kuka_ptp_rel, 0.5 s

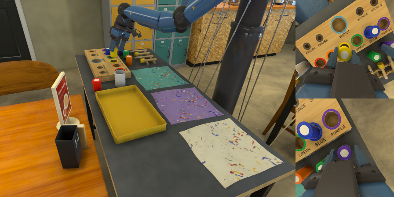R joints 30 6 94 6 -81 -18, 494 -428 51, 33 -7 -94, -20 -98 0, 59. L joints -43 39 56 -4 -76 10, 565 -220 122, 28 -18 -94, -55 -84 0, 40. Torso joints 717. Base. Camera 663 914 509, -23 -81 -54, -97 24 5

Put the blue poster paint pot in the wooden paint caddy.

R: PTP_REL {A1 0.03, A2 0.04, A3 -0.13, A4 0.03, A5 0.07, A6 -0.04}
L: PTP_REL {A1 -0.13, A2 1.50, A3 -6.62, A4 0.16, A5 5.13, A6 0.05}
L: GRIP(34.7)
